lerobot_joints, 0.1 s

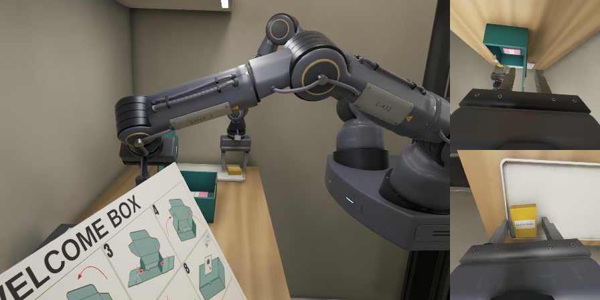R joints 5 44 -32 103 -6 25 66, 423 -414 827, 1 -12 -99, 100 4 0, 71. L joints 2 67 1 42 29 77 -104, 654 56 972, -6 -76 -64, 100 -8 -1, 40. Torso joints 550. Base. Camera 559 813 1222, -8 -96 -26, -100 7 4
{"right_j1.pos": 4.6, "right_j2.pos": 43.8, "right_j3.pos": -32.0, "right_j4.pos": 102.8, "right_j5.pos": -5.8, "right_j6.pos": 24.8, "right_j7.pos": 66.1, "right_grip.pos": 65, "left_j1.pos": 2.2, "left_j2.pos": 67.4, "left_j3.pos": 1.3, "left_j4.pos": 42.5, "left_j5.pos": 29.3, "left_j6.pos": 76.9, "left_j7.pos": -103.9, "left_grip.pos": 37, "t1.pos": 550.3, "forward.pos": 0.0, "left.pos": 0.0, "turn_left.pos": 0.0}

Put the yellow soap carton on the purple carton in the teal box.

{"right_j1.pos": 5.3, "right_j2.pos": 43.5, "right_j3.pos": -31.4, "right_j4.pos": 103.0, "right_j5.pos": -5.6, "right_j6.pos": 24.8, "right_j7.pos": 65.6, "right_grip.pos": 58, "left_j1.pos": 2.2, "left_j2.pos": 67.4, "left_j3.pos": 1.3, "left_j4.pos": 42.5, "left_j5.pos": 29.3, "left_j6.pos": 76.9, "left_j7.pos": -103.9, "left_grip.pos": 37, "t1.pos": 550.2, "forward.pos": 0.1, "left.pos": -0.1, "turn_left.pos": 0.0}
